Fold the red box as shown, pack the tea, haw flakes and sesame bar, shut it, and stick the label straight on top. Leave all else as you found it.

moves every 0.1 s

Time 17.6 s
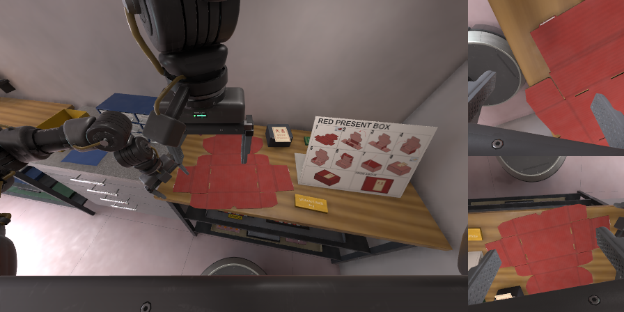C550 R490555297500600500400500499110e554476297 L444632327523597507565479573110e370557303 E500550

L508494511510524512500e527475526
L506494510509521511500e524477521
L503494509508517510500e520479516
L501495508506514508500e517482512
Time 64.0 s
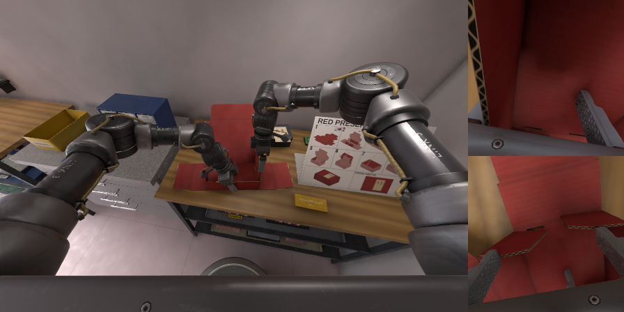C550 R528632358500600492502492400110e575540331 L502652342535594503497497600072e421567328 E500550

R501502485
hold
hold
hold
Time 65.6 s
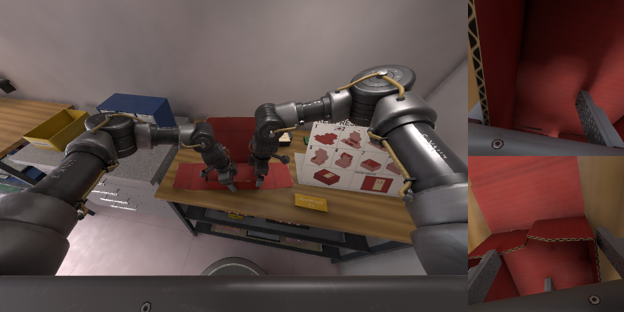C549 R526638346501599514500514401110e578541332 L502651342534594504497497600072e421567328 E500550

L497501497
R497508500 L493491495
L485475495497499500503
L480460496498500500508
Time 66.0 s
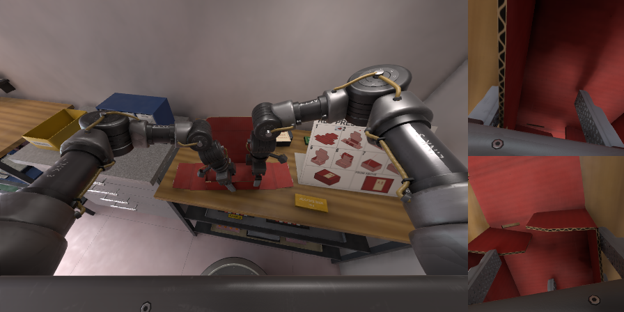C550 R523637346501599514501514401110e576541331 L500649340534594502497499600070e418564327 E500550

L476454496e473466498
L475456497499502500490e475466497
L470470502503510503500e479469497
L465485507506520507480
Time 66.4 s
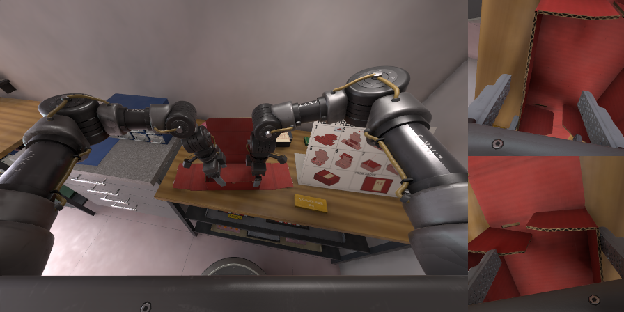C549 R523638346500599513501513401110e576542331 L489631339533594501502498600076e408552327 E500550

L462496510508526509500
L461500512508528509487
L460504512508528509500
L460505512508528509491
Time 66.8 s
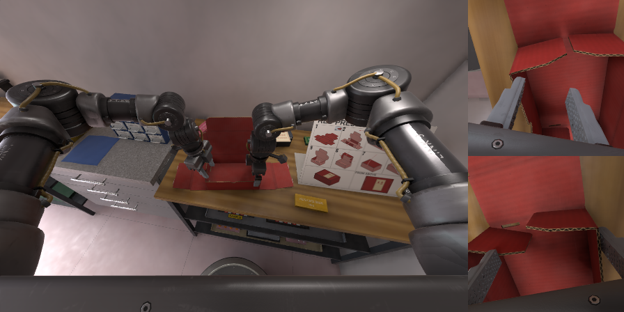C550 R523638346500599513501513401110e576541331 L473630342522597502539489592048e402545325 E500550

L460508511509527510500
L460509512509527510490
L459512512509528509500
L459512512509528509490e483494492
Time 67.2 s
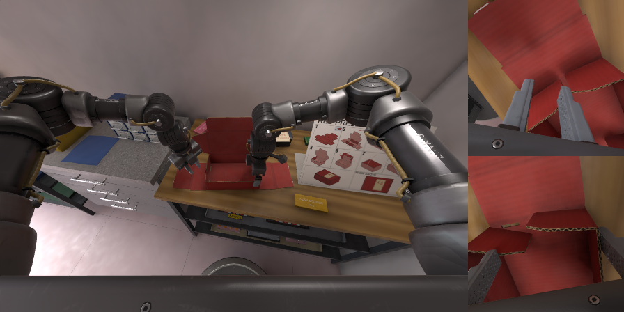C550 R523638346500599513501513401110e576541331 L459632346512599507568487572029e396543322 E500550

L460513512509527509500
L460513512509527509491
L460515511508527509500
L460515511509528510490
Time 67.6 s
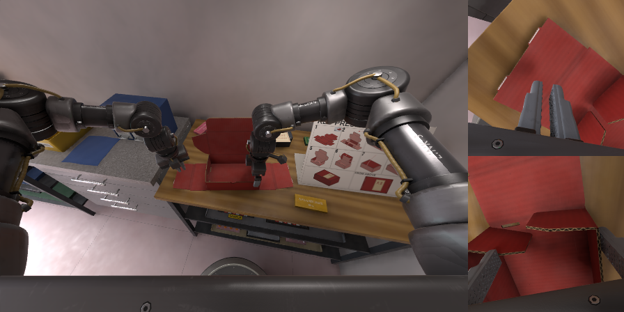C550 R523638346500599513501513401110e576542331 L441639350504598517593490536010e388543318 E500550

L462514512509528509500
L464513511508526509500
L476509508505517506500
hold
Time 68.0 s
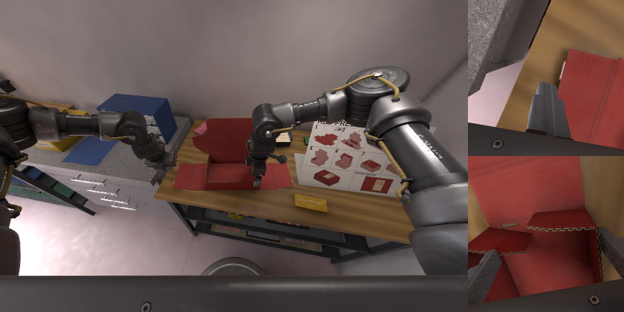C550 R523638346501599513501513401110e576542331 L428643354500597526600499505000e380545313 E500550

L500501502501501500500
hold
hold
L503518502
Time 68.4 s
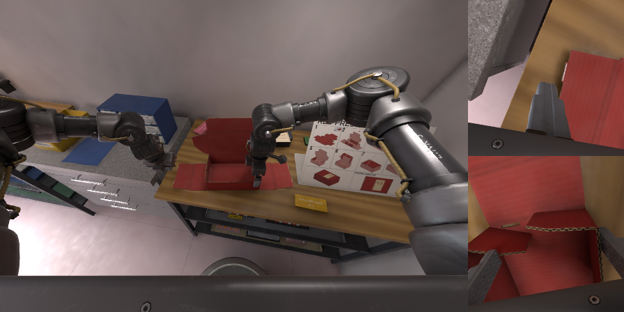C550 R523638346500599513501513401110e576542331 L427643354500596528600500502000e380546312 E500550

L505532503e510520506
L507530503e511516508
L507513503e508507505
L507501502
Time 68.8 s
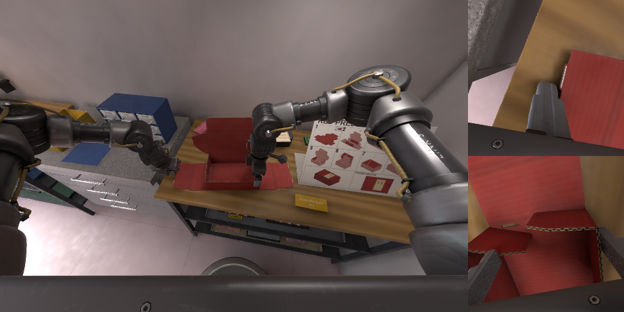C550 R523638346500599513501513401110e576541331 L430652355500596527600499502000e383551315 E500550

L505497500
L505493501500500495500
L508489502500500490500
L513484502500500484500
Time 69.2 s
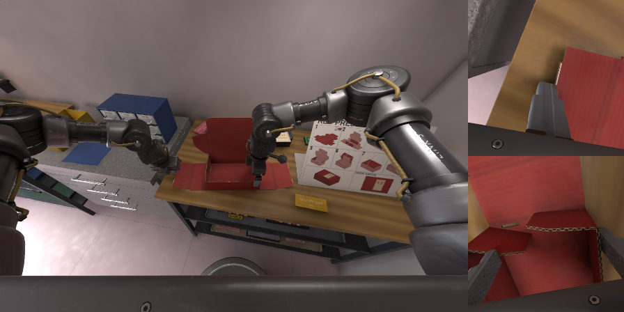C550 R523638346500599513501513401110e576541331 L432649355505596528600494502000e381550313 E500550

L518480502500501481500
L525479502500501480500
L530482502501500481500
R501508499 L531487503500500482500
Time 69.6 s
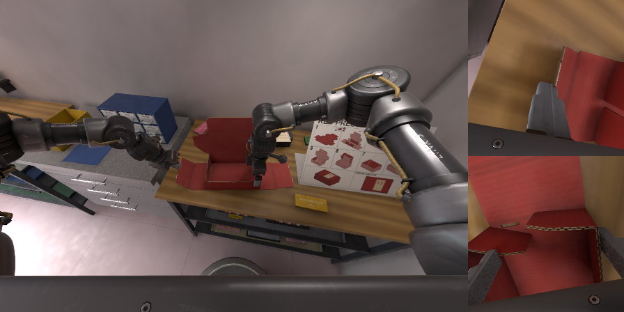C549 R524638346501599513501513401110e577542331 L440641355529591528595469502000e373550306 E500550

L525493503500500483500
L515505503500500489500
R501508499 L507517502e501512500
L505524502e504511503
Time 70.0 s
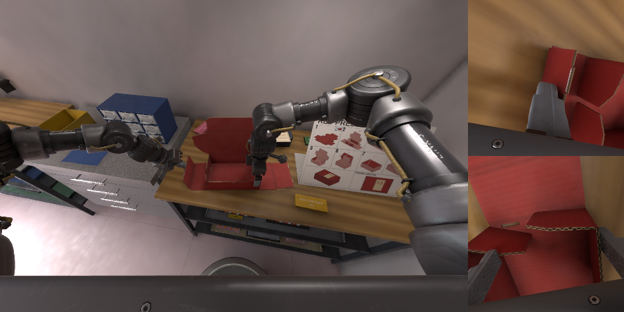C550 R524638346500599513501513401110e577541331 L446642356543586528589455502000e371555304 E500550

L505522501
L505506501503499500500
L507489501507497502500
L510478502509496504500
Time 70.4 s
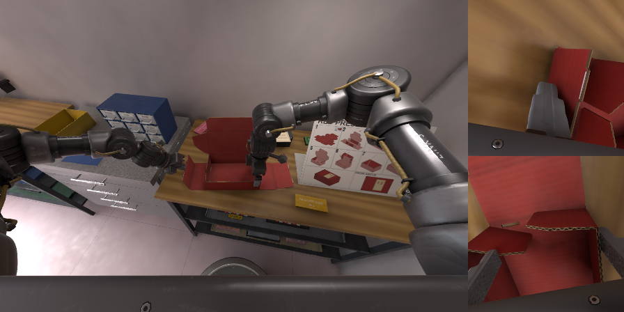C550 R523638346501599514501514401110e577541331 L448645356542585533590456502000e372557304 E500550

L514474503510496507500
L520470506510496509500
L526468509511495511526
L532467511512496512500
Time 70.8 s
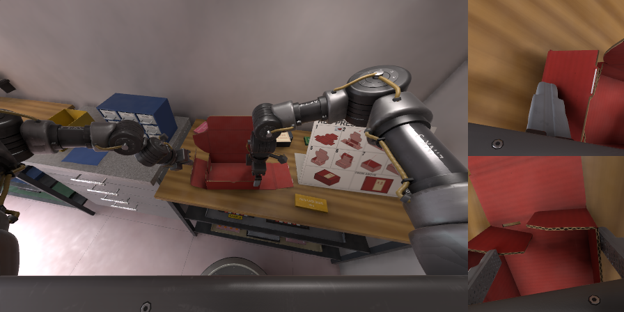C550 R523638346500599514501514401110e577542331 L453635357532584545593464501000e378550311 E500550

R501507499 L533472511511497513540e558469536
R501503500 L531482509508498510536
R501499500 L529492506504498506540
R501499501 L526502502501499502530
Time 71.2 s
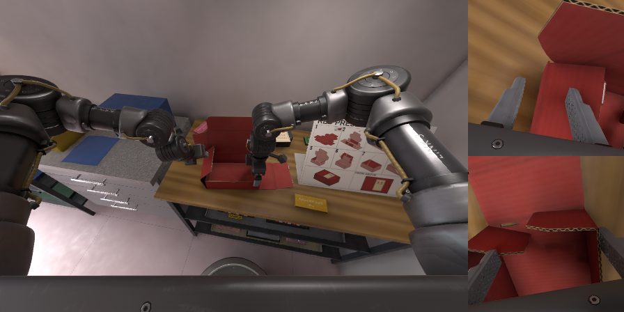C550 R523638346500599513501513401110e576541331 L465626359517581556598478501048e398542322 E500550

L523506501500500500537
L515510500
L509511500500500498500
L504512500500500497500
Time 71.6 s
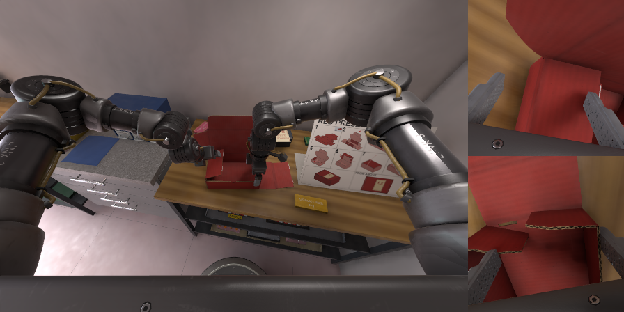C550 R523637346500599511501511401110e577541331 L473629360517581556598478502092e405545325 E500550

L502513500500500496493
L503514500500500496500
L504514500500500497500
L503512501500500500493
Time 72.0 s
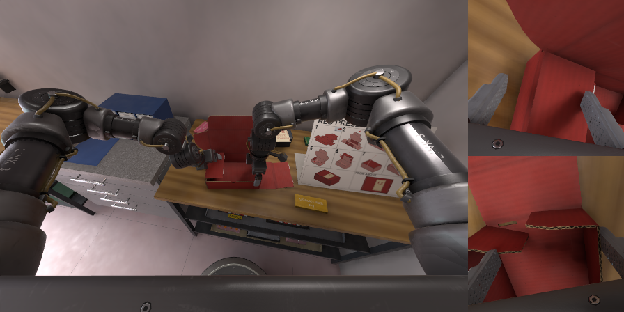C550 R523637346500599510501510401110e577541331 L475634360522580556596473502085e402551324 E500550

L501510502500500504500
L502510502500500507493
L503511502500500509500e528498509
R500501500 L502512501500500510493e531497509
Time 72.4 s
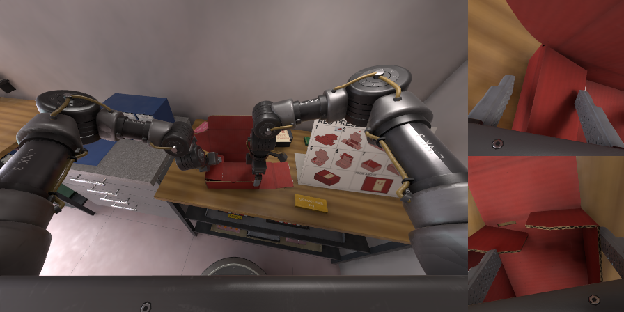C550 R523637346500599510501510401110e577541331 L475638360517581556598478502071e409552326 E500550

L500511500500500510500
L499507500500500507493
hold
L498501500499500501493
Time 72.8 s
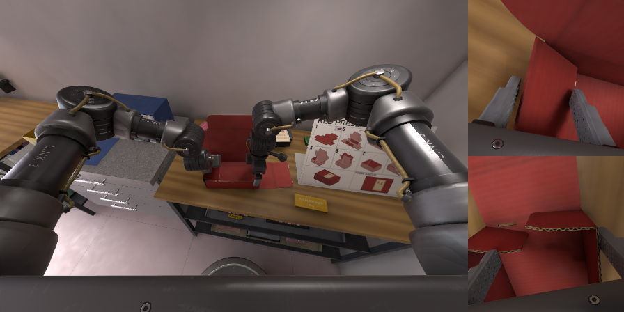C550 R523637346500599511501511401110e576541331 L475641360508582557599489502058e416551328 E500550

hold
L500501500500500500495
hold
hold
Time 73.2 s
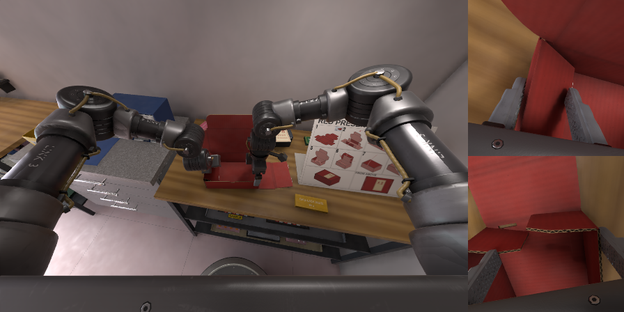C550 R523637346500599511501511401110e577541331 L475641360508582556599489502046e416551328 E500550

hold
R500501501 L497504504500501506493
R500501502 L494508507500502511500
R501501504 L492511507500501513493
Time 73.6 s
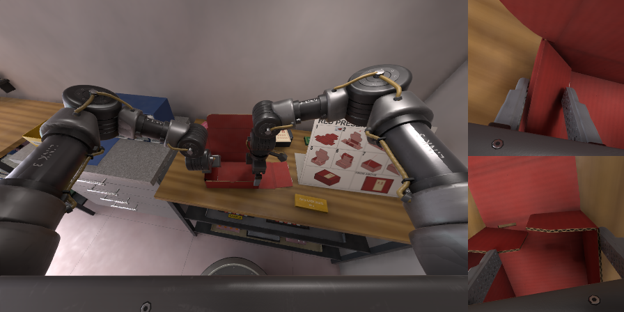C550 R523637346500599511501511401110e577541331 L474642362503582556600496500039e420551329 E500550

R501502504 L490512503499500511500
L492509501499500506493
R500502502 L494506501500500501500
L496503501500500498493
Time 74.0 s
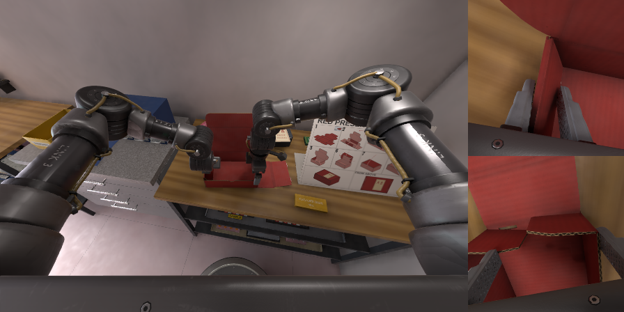C550 R523637347500599511502511401110e576541331 L472645362496583556600505500027e423552330 E500550

L496501501500499497500
L497500501500499498493
hold
L499500500500500501493
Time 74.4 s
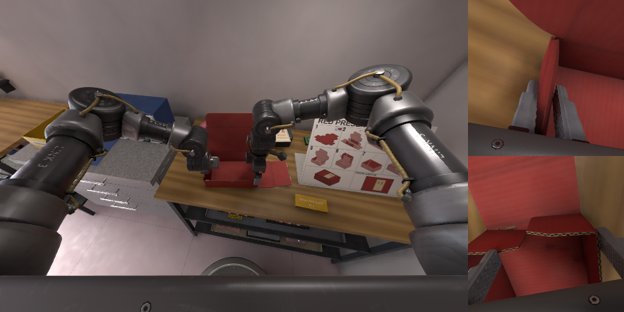C550 R523637347500599511502511401110e576541331 L471645362499583556600501500018e420552329 E500550

hold
L500500501500500501494
hold
L501500501500500500496
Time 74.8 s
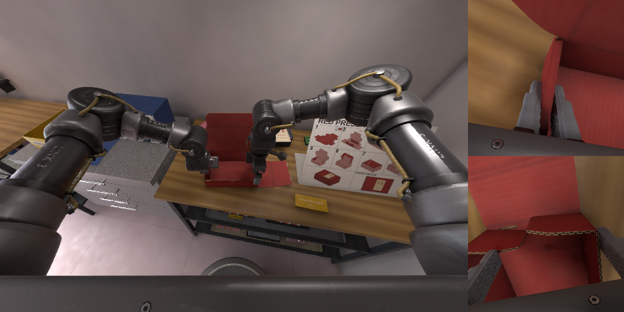C550 R523637347500599511502511401110e577541331 L471645362499583556600501500012e420552329 E500550

hold
L501501500500500501496
hold
hold
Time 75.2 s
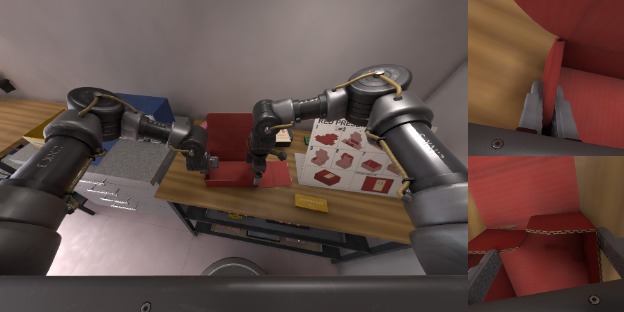C550 R523637347500599511501511401110e577541331 L471645362499583556600501500009e420552329 E500550

hold
L501502500500500500500
L500504500500500499500
L500508500
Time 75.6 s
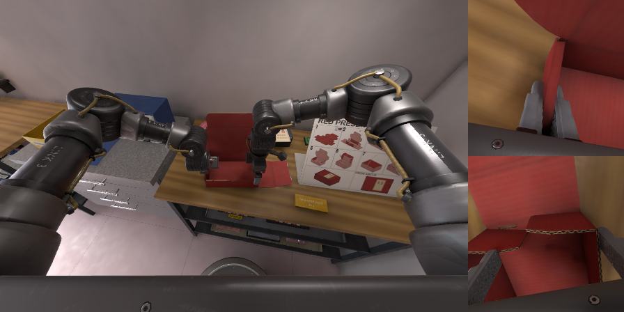C550 R523637347500599511501511401110e577541331 L471645362499583556600501500009e419553329 E500550

L500513500
R500502501 L500517500
R499502504 L500521500
Re499497500 L500525500
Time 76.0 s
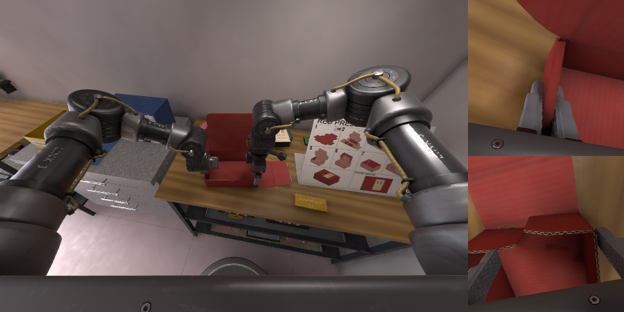C549 R523637348500599511502511401109e576542332 L470645364499582557600500501009e419554330 E500550

L500526500
L500526500
L500502504500500500500
L500503504499500500500
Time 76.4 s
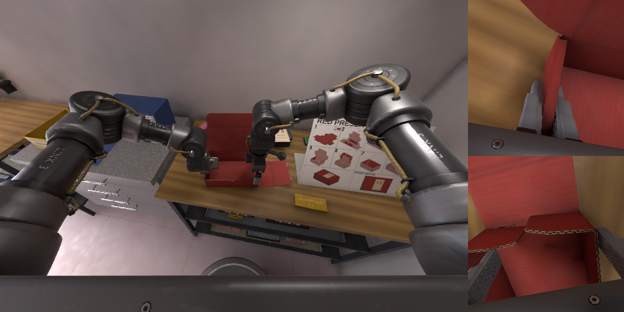C549 R523637349500599511502511401110e576541332 L470646364499582557600500501009e419554330 E500550

hold
hold
hold
R500503499 L499502499501500500505
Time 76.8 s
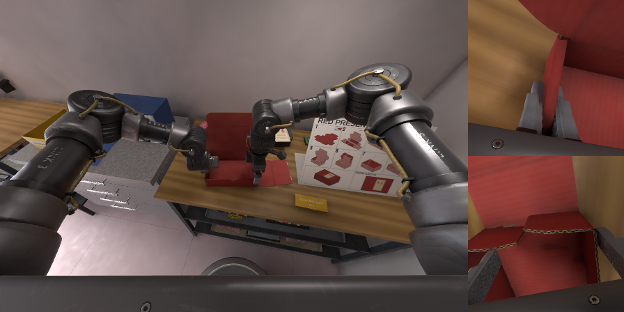C550 R523637348500599511501511401110e576540331 L471646363499583556600500501009e419554329 E500550

R500505500 L499501500
R500506500
R500506500499500500493
hold
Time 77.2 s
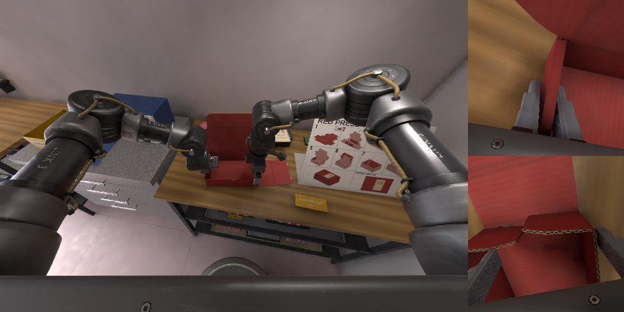C550 R523638348500599512501512401110e576541331 L471646363500583556600500501014e419554329 E500550

L499502500
hold
R500503500498500500496
hold
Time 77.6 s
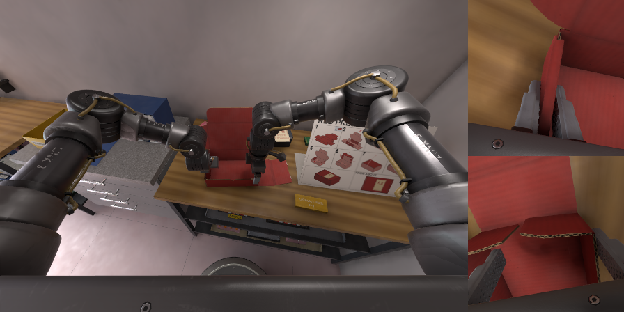C550 R523639348501599510501510401099e575542331 L471646363500583556600500501014e418554328 E500550

hold
hold
hold
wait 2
R500499499
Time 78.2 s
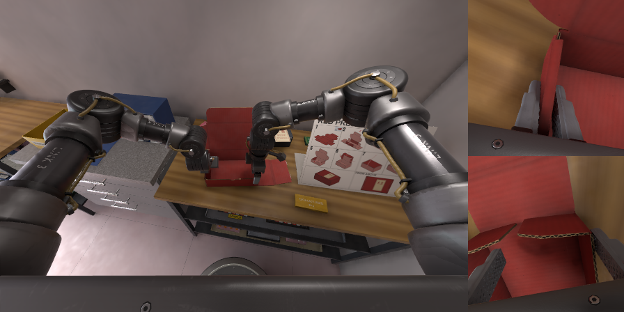C550 R523639348501600510501510400099e575542331 L471646363500583556600500501014e418554329 E500550

hold
hold
hold
R499486500
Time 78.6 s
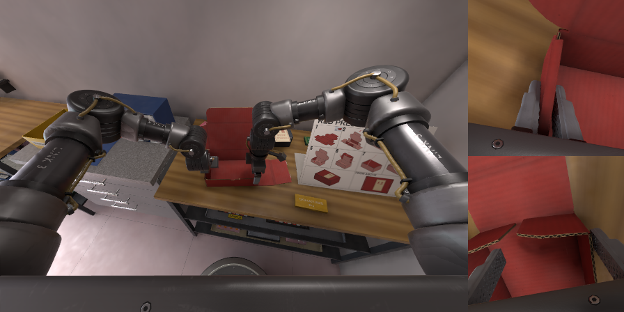C550 R523639347501600510501510400099e576541331 L471646363500583556600500501014e418554329 E500550

R501475502499500500492
R507476513495499501500
R513490522490499501500
R512502523492499501500 L500502500501500501497
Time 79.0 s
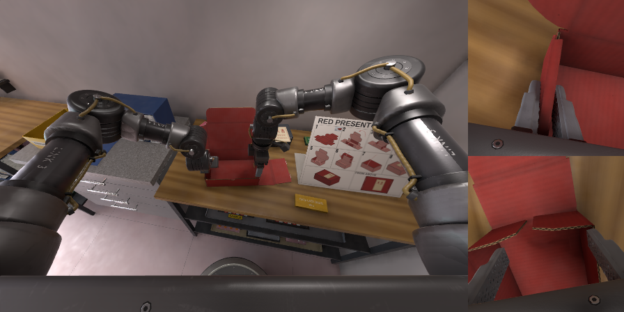C550 R525631350500600506502506400091e578537330 L471646363500583556600500501014e419554329 E500550

R507510516497499500493 L500502501501500501496
R502511507
R501510502500500500493 L499502500501500500503
R500508500
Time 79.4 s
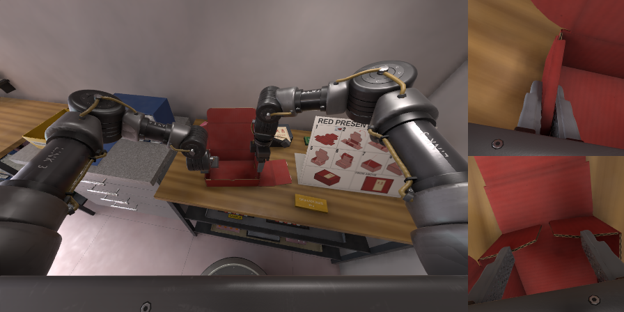C550 R527634356500600500503500400077e577539331 L471646363499583556600500501011e419554329 E500550

R500508500500500500497
hold
hold
hold
hold
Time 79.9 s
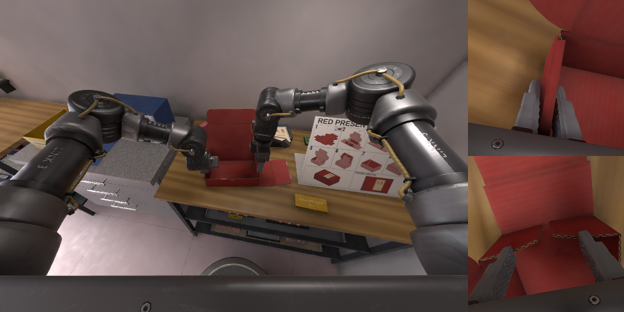C550 R527635356499600501503501400073e577540331 L471646363499583556600500501014e419554329 E500550

R500507500500500500493
hold
R500505500500500500495
hold
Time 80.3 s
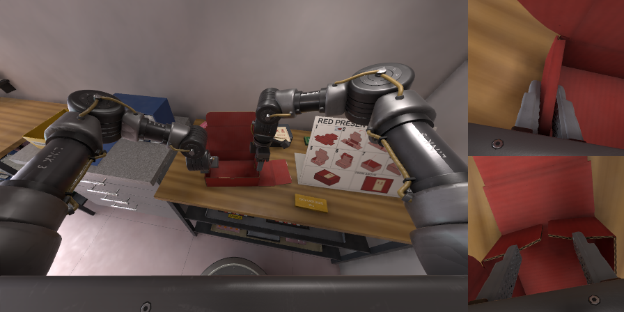C550 R527635356499600501503501400060e577540331 L471646363499583556600500501014e419554329 E500550

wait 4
L498501501501500501495
L498501502501499502500
L497500502502499502495
L498501502502499501497
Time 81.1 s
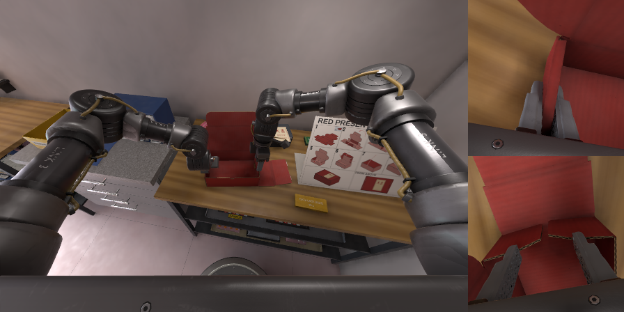C550 R527635356499600501503501400060e577540331 L470646363498583555600501502009e420554329 E500550

hold
hold
L498501502501500501497
hold
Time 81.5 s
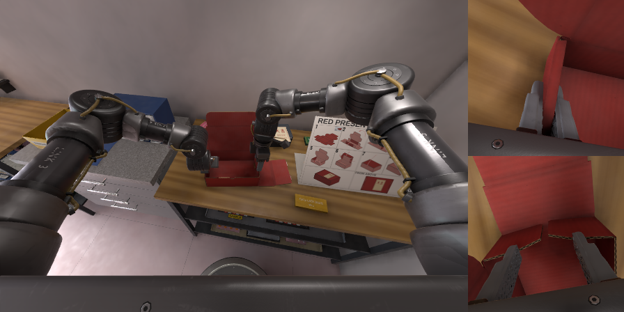C550 R527635356499600501503501400060e577540331 L470646363498583556600501502009e419554329 E500550

hold
hold
L498505501501499500500
L498510501
L498514501
